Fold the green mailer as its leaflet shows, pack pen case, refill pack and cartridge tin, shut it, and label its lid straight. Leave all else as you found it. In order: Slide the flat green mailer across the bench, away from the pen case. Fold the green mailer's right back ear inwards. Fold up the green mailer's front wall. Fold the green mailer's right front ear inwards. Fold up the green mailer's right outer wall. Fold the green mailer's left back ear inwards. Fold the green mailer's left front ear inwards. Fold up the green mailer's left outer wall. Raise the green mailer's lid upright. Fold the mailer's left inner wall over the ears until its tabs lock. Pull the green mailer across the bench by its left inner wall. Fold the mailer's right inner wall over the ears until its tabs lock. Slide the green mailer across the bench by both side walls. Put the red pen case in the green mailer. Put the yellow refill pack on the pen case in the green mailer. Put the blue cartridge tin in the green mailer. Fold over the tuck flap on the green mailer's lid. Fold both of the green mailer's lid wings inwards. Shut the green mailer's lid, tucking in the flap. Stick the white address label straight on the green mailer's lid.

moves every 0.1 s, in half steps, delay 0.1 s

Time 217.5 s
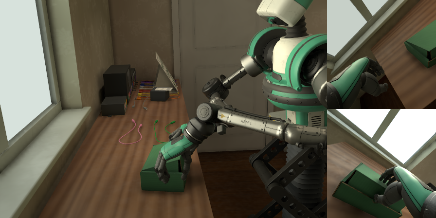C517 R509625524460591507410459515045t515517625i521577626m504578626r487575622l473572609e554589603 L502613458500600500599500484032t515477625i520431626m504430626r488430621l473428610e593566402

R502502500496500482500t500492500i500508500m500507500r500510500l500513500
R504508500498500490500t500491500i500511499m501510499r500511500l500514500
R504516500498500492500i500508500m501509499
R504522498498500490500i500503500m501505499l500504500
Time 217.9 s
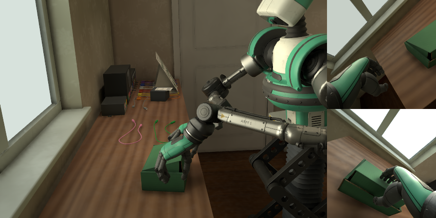C517 R511625524471596505406471516063t515509625i521587625m504588625r487585622l472587609e554589603 L502613458500600500599500484032t515477625i520431626m504430626r488430621l473428610e593566402

R504524500498500488500
R502524500498500490500i500499500l500501500
R502524500498500490500m500499501
R500522500498500490500i500499500m500498501
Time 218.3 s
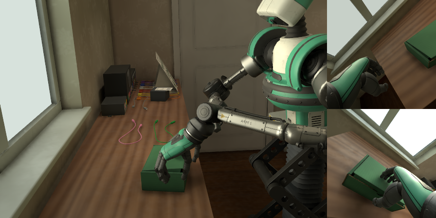C517 R512631524479598504404478516068t515507625i521588626m505591625r487587622l472589609e555590603 L502613458500600500599500484032t515477625i520431626m504430626r488430621l473428610e593566402

R500514500i500498500m500497501
Rm500496500
R502504500500500498500m500496500
Rm499495500
R500498504m499494501
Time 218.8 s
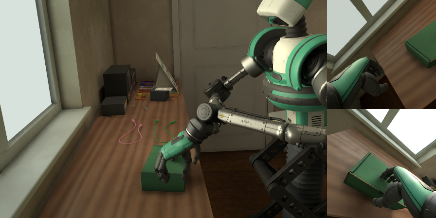C517 R512632524482598503403481516067t515507625i521587625m504591625r487587622l473589609e556591603 L502613458500600500599500484032t515477625i520431626m504430626r488430621l473428610e593566402

R500472526500496494500m500493501e498482530
R497446554498494492500e501466560
R493448582498490490500m500499500e517456588
R492468600498488488500m500502500e536452603
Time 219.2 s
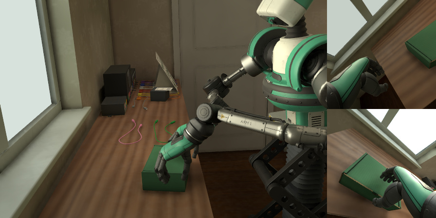C517 R512627529485599502402485514064t515507625i521587625m504585626r487587622l473589609e556587610 L501613458500600500599500484032t515477625i520431626m504430626r488430621l473428610e593566401

R492478608498486488500e550446607
R494482608500486488500e560440601
R494484608500486488500e567434589
R492484600500488488500
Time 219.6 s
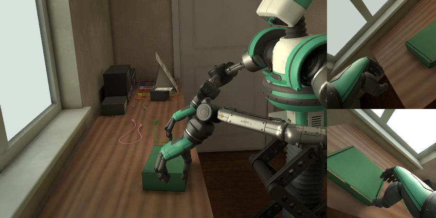C517 R511621552494600501400494504064t515507625i521586626m504586626r487587622l473589609e566576632 L502613458500600500599500484032t515477625i520431626m504430626r488430621l473428610e593566401

R497490562500494492500
R498496522
R498500502500500500500
R498500500500500500500
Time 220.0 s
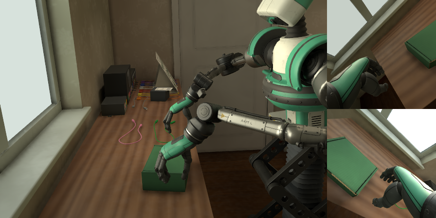C517 R510619566500600500400500499065t515507625i521586626m504586626r487587622l473589609e575567642 L502613458500600500599500484032t515477625i520431626m504430626r488430621l473428610e593566401

hold
hold
B500498500
B500494500
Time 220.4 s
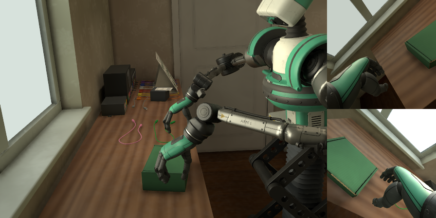C517 R510619566500600500400500499065t515507625i521586626m504586626r487587622l473589609e575567642 L502613458500600500599500484032t515477625i520431626m504430626r488430621l473428610e593566401

B500490500
B499486500
B499482500
B499478500
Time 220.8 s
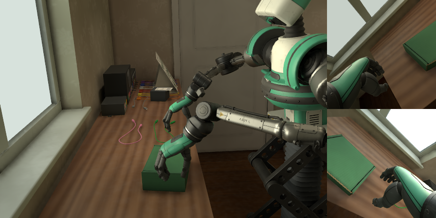C517 R510619571500600500400500499065t515507625i521586626m504586626r487587622l473589609e575567646 L502613463500600500599500484032t515477625i520431626m504430626r488430621l473428610e593566405

B499474500
B499470500
B499466500
B498463500
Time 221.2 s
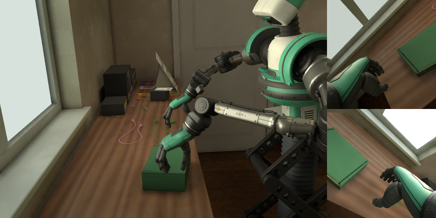C517 R510619583500600500400500499065t515507625i521586626m504586626r487587622l473589609e575567657 L502613475500600500599500484032t515477625i520431626m504430626r488430621l473428610e593566417

B498460500
R502498500 B498457499
B498454499
B498451500
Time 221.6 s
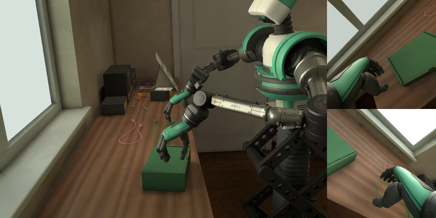C517 R511619601500600500400500499065t515507625i521586626m504586626r487587622l473589609e576567675 L502613493500600500599500484032t515477625i520431626m504430626r488430621l473428610e594566434

B498448500
B498446500
B498444500
B498442500
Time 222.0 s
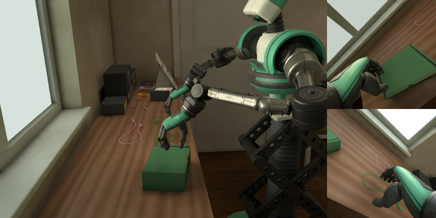C517 R512619624500600500400500499065t515507625i521586626m504586626r487587622l473589609e577567697 L503613516500600500599500484032t515477625i520431626m504430626r488430621l473428610e594566457

B498440499
B498439499
B497438500
B497437500
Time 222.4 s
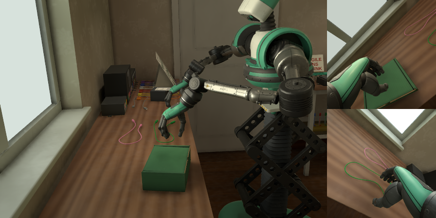C517 R512619651500600500400500499065t515507625i521586626m504586626r487587622l473589609e578567724 L503613543500600500599500484032t515477625i520431626m504430626r488430621l473428610e595566483

B497437500
B498436500
B498436500
B498436499
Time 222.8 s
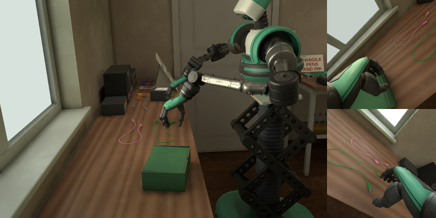C517 R513619679500600500400500499065t515507625i521586626m504586626r487587622l473589609e578567751 L504613571500600500599500484032t515477625i520431626m504430626r488430621l473428610e596566511

B497437499
B497437500
B497438500
B498440500
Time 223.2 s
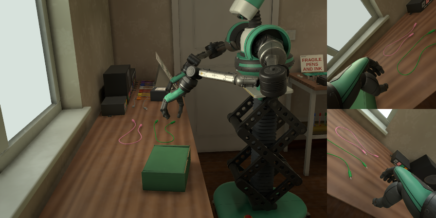C517 R514619707500600500400500499065t515507625i521586626m504586626r487587622l473589609e579567779 L505613599500600500599500484032t515477625i520431626m504430626r488430621l473428610e596566539

B498442500
B498443500
B498445499
B498447499
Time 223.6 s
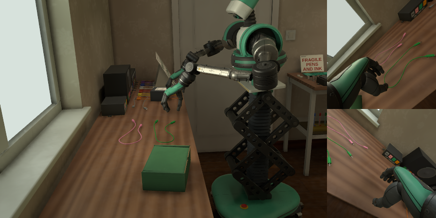C517 R515619732500600500400500499065t515507625i521586626m504586626r487587622l473589609e580567805 L506613625500600500599500483032t515477625i520431626m504430626r488430621l473428610e597566565

B498449500
B498452500
B498456500
B498459500
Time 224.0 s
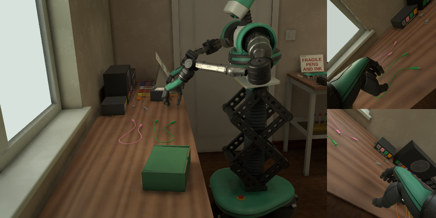C517 R515619755500600500400500499065t515507625i521586626m504586626r487587622l473589609e581567828 L506613647500600500599500483032t515477625i520431626m504430626r488430621l473428610e597566587

B498462500
B499465500
B499468500
B499472500
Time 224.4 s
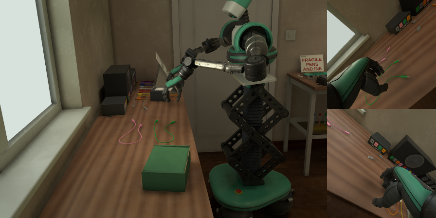C517 R516619771500600500400500499065t515507625i521586626m504586626r487587622l473589609e582567845 L507613663500600500599500483032t515477625i520431626m504430626r488430621l473428610e598566604

B499476499
B499480499
B499484500
B499488501
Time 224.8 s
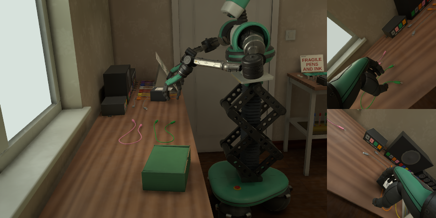C517 R516619782500600500400500500065t515507625i521586626m504586626r487587622l473589609e582567857 L507613674500600500599500483032t515477625i520431626m504430626r488430621l473428610e598566617

B500492500
hold
hold
hold
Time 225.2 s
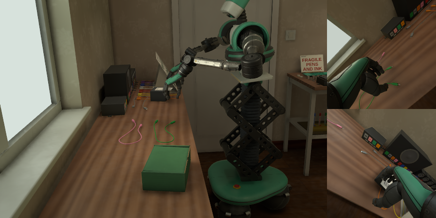C517 R516619784500600500400500500065t515507625i521586626m504586626r487587622l473589609e582567860 L507613676500600500599500483032t515477625i520431626m504430626r488430621l473428610e598566619

hold
hold
hold
hold
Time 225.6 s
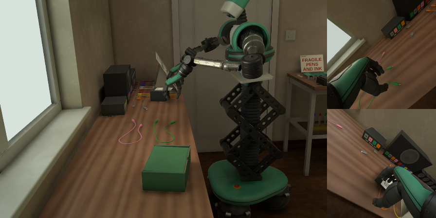C517 R516619784500600500400500500065t515507625i521586626m504586626r487587622l473589609e582567859 L507613676500600500599500483032t515477625i520431626m504430626r488430621l473428610e598566619

hold
hold
Rt500499500i500502500m500501500
Rt500494500i501507501m500505500r500492499l500496501
Rt500488500i502512500m501511500r501471487l503475500
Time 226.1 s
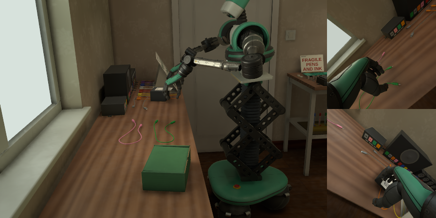C517 R516619783500600500400500500065t515507625i521587626m504587626r487587622l473589609e582567859 L507613676500600500599500483032t515477625i520431626m504430626r488430621l473428610e598566619

Rt500484499i502512500m502516500r502456464l506454483
Rt500487498i502511498m502515499r503465451l506456458
Ri501507498r502484460l505478453
hold
